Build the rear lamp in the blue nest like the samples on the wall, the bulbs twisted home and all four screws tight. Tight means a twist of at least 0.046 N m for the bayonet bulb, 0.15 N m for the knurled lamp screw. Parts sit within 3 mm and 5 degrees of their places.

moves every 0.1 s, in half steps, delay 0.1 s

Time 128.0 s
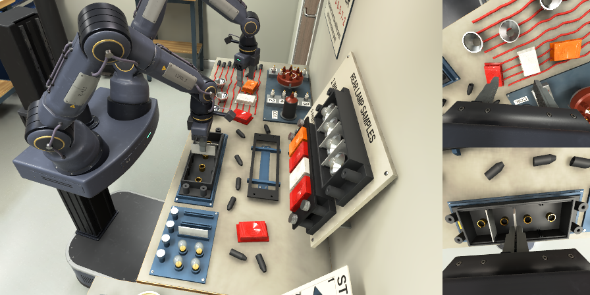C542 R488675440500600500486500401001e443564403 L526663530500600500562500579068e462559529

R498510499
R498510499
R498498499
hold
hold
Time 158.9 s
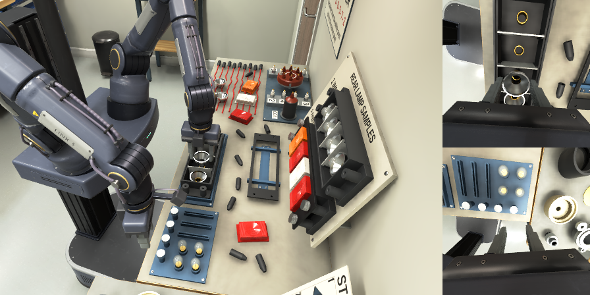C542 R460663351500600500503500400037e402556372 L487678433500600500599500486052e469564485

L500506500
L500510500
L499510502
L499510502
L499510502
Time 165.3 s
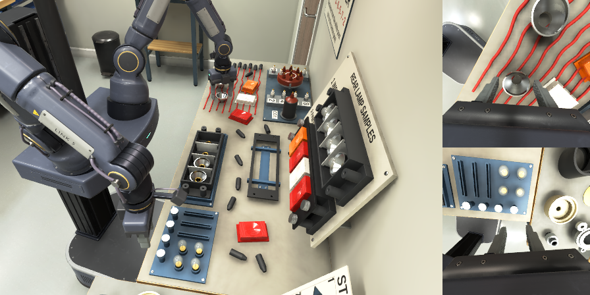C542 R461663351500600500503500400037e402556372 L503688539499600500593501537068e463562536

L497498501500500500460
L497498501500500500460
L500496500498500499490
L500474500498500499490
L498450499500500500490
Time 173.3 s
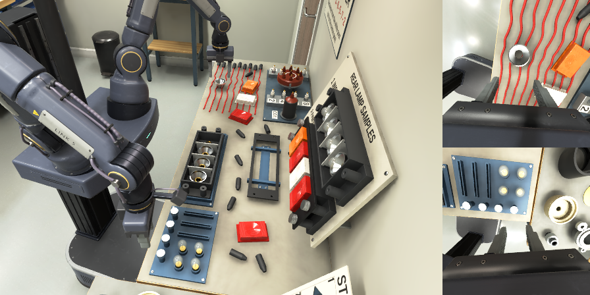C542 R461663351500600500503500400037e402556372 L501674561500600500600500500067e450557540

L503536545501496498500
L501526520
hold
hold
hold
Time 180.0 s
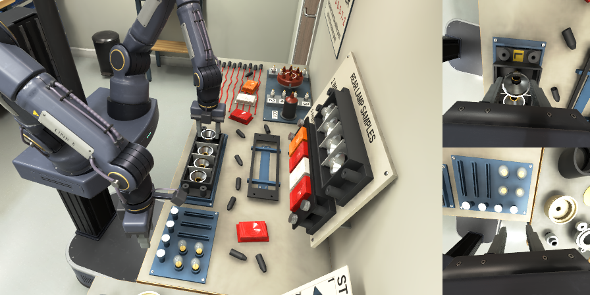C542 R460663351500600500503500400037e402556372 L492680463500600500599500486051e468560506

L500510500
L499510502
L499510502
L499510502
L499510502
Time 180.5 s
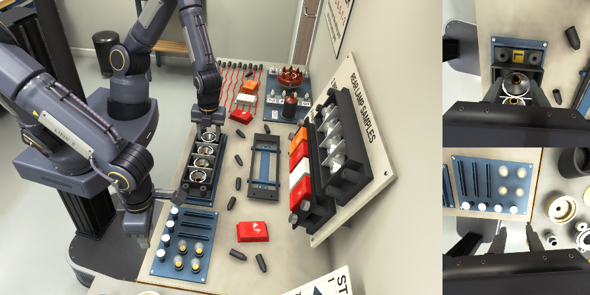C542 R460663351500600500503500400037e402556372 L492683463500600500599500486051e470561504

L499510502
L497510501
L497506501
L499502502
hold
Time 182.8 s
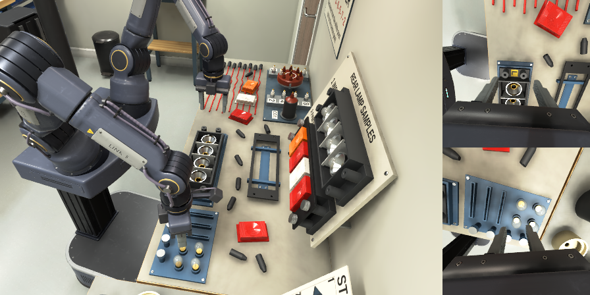C542 R479675359500600500521500402037e420564368 L496662482500600499598500482075e453553523

L518490599
L519494601500504500500
L520498600
L520500600503504499500
L517500600503504499500
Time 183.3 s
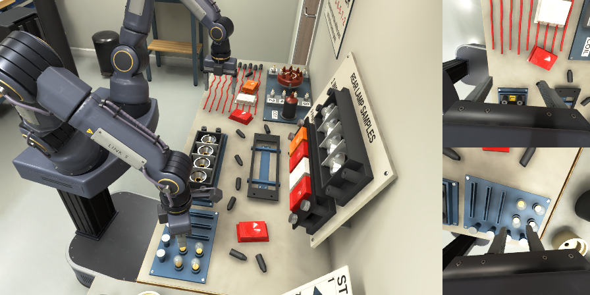C542 R479674359500600500521500402037e420564368 L502660509500600499598500479091e445553532

L519498601500504500500
R499498502 L518500599500504500500
L518502596
L514508579501504498500
L508520553
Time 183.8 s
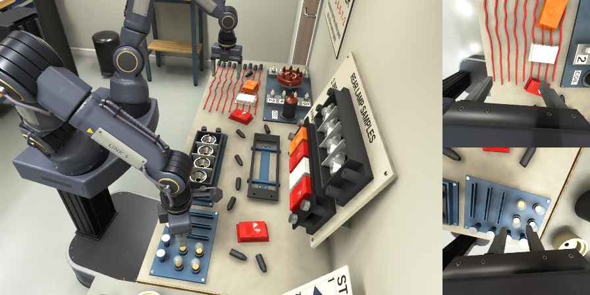C542 R479674359500600500521500402037e420564368 L507661536500600499597500476091e445554535

L503520531500502500500
L502510511
hold
hold
hold
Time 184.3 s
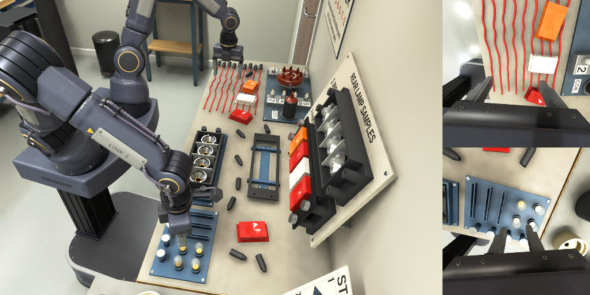C542 R479674359500600500521500402037e420564368 L508664542500600499597500474091e448555537

hold
R498498499 L497498498
R497498498
hold
L498498499
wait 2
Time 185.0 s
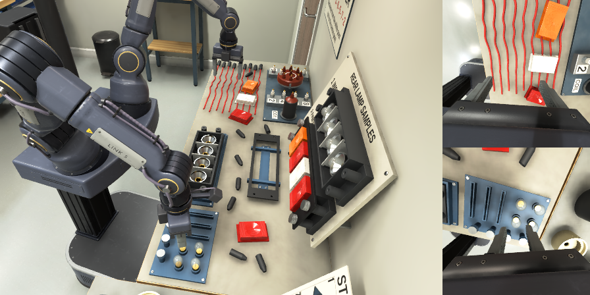C542 R479674358500600500521500402037e420564368 L508664541500600499597500474091e448555537

R497520501
R497540501
R497546501502500501500
R497538501
R497522501500500500500
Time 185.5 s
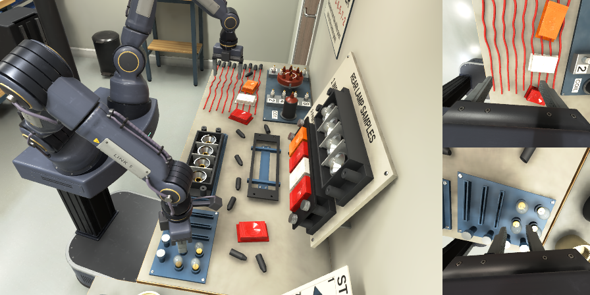C542 R479682358500600501521501402037e424567366 L508664541500600499597500474091e448555537

R497506501
hold
R500500500500500500496
hold
R497498501500500500496
hold
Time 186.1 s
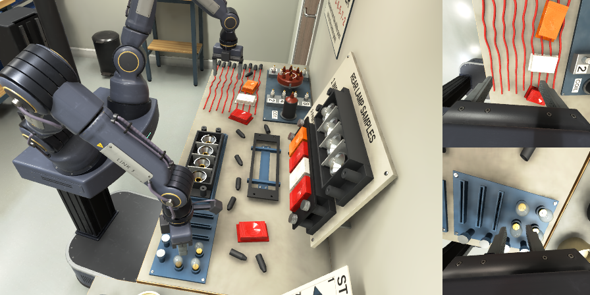C542 R479684358500600500521500402037e425568366 L508664541500600499597500474091e448555537

hold
hold
hold
hold
R500500500500500500496
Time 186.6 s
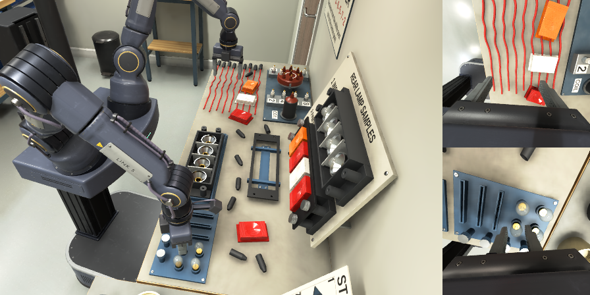C542 R479684358500600500521500402033e425568366 L508664541500600499597500474091e448555537

hold
R497498501500500500496
R497498501
R498498499500500500496
hold
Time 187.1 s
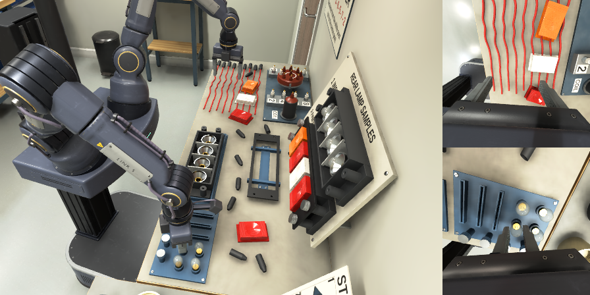C542 R479684358499600500521500402024e425568366 L508664541500600499597500474091e448555537

R497500501500500500496
hold
R499494502500500500496
R500472500500500500505
R499448502
R499430509501498498500
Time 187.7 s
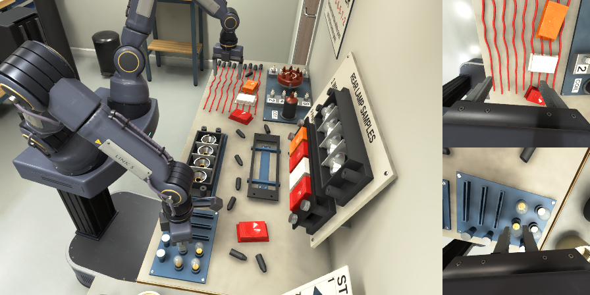C542 R479680358499600500521500402024e424567366 L508664541500600499597500474091e448555537

R502426523500494500500
R504446555500486500500
R509470588500480500500e497486519
R511488603500476500500
R512496609500474500500
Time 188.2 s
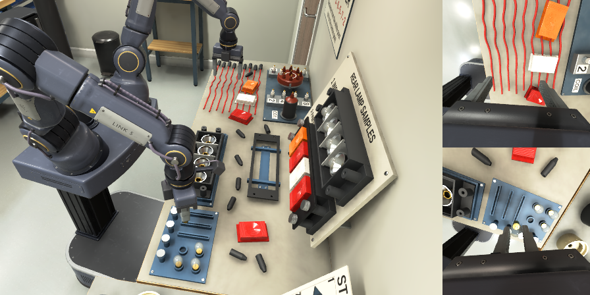C542 R481666376500600500535500406023e418560373 L508664541500600499597500474091e448555537

R510500608500474500500
R510500605500474500500
R511500606501474498500
R511500606503474499500
R511498606502474501500
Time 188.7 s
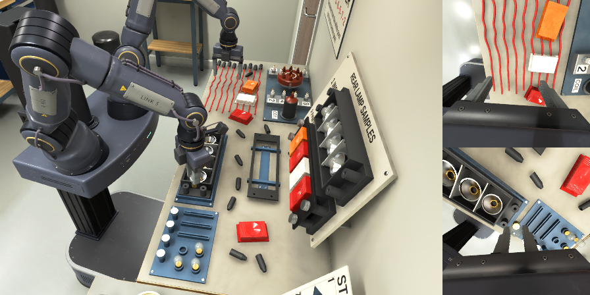C542 R484666403500600500555500417023e425560379 L508664541500600499597500474091e448555537

R510498608500474500500
R510498605501476498500
R511498603501476498500
R510500608500474500500
R510498608500474500500
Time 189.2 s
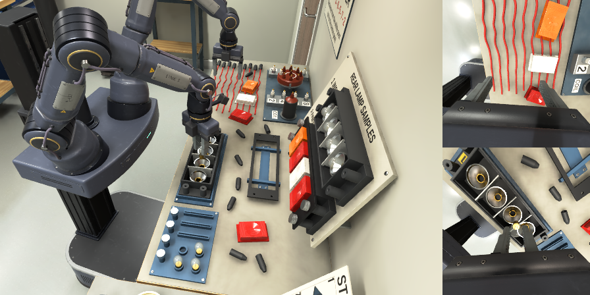C542 R488666433500600500574500432023e436562391 L508664541500600499597500474091e448555537

R511498606501474498500
R511502603503474499500
R509516588502478501500
R506530571500484500500
R502542537501492498500
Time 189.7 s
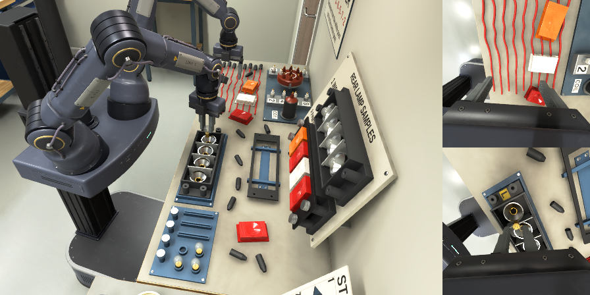C542 R491669460499600500587501451023e448568406 L508664541500600499597500474091e448555537

R501546510
R498528499
R497508498
hold
hold
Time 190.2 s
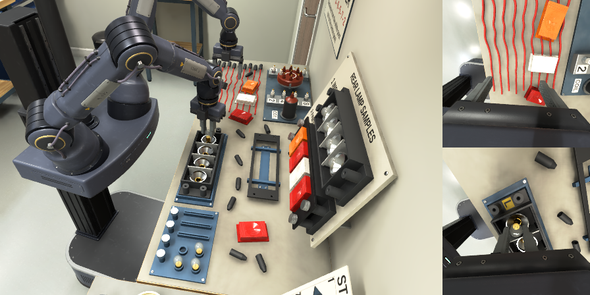C542 R491677463500600500588500453023e452573411 L508664541500600499597500474091e448555537

hold
R499502497
R501506496
R501508496498498499500
R499510497
R498510499
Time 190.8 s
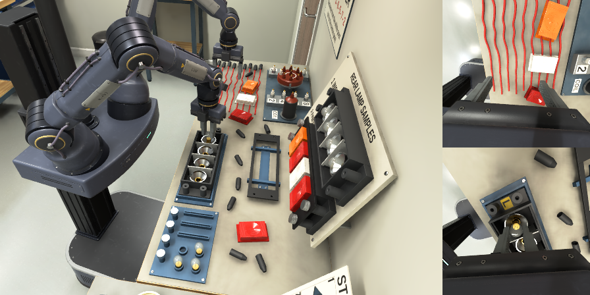C542 R492678462500600500588500453023e453573412 L508664541500600499597500474091e448555537

R496510499
R496510499e508510496
R498510499e508510496
R499510497
R498510499
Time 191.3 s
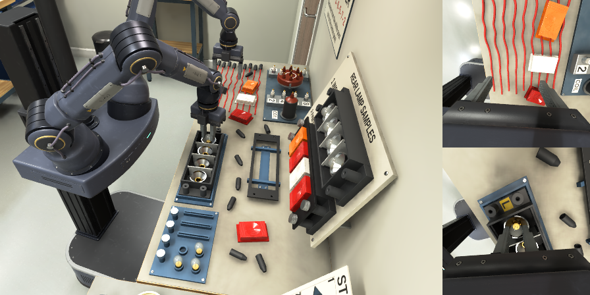C542 R492681462500600500589500453023e455575412 L508664541500600499597500474091e448555537

hold
hold
R498498499
hold
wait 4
R498498499501546498500
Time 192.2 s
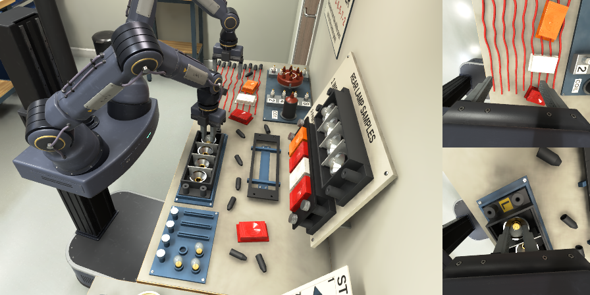C542 R492682462500600499588500453023e455576412 L508664541500600499597500474091e448555537

R498498499501592498500
R497498498500606500500
R497498498500608500500
R497498498500610500500
R497498498500606500500
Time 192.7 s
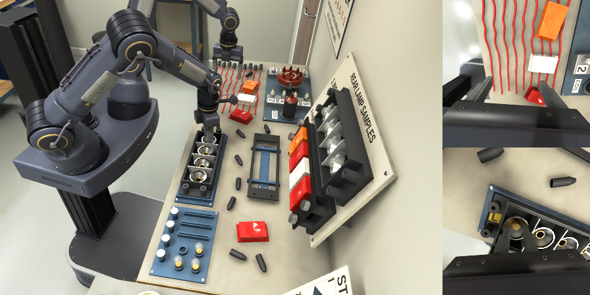C542 R492683463500600500523500403023e451572419 L508664541500600499597500474091e448555537

R497498498500608500500
R498498496500602500500
R498498496500576500500
R498498496500550500500
R498498496498530499500
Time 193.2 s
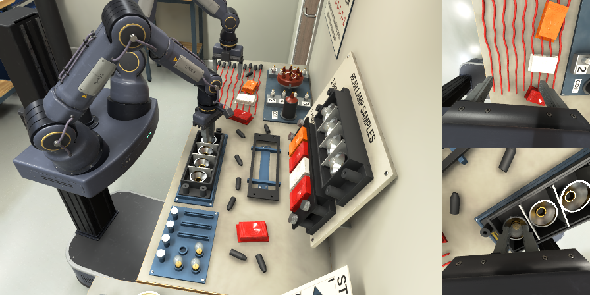C542 R492683463500600501438501422024e446569429 L508664541500600499597500474091e448555537

R499498494498518499500
hold
R496498495
hold
hold
R498498499500500500500
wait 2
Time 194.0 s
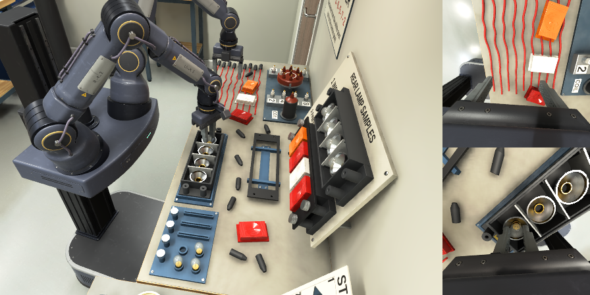C542 R492683463500600500432501427024e446569430 L508664541500600499597500474091e448555536

hold
R497498498500500500510
R497498498500500500507
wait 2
R498490499
R498466496
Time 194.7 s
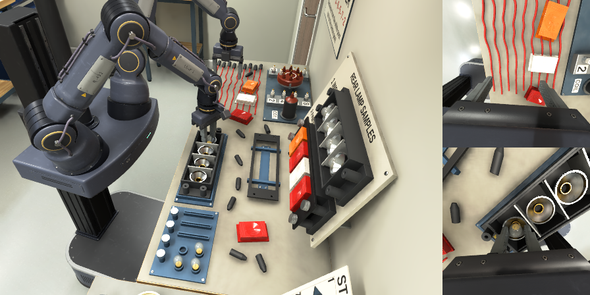C542 R492682463500600500432500427031e446569430 L508664541500600499597500474091e448555536

R497448483500498500506
R495448453499492502500
R496460423500488500500
R497478404500486500500
R497492397500484500500
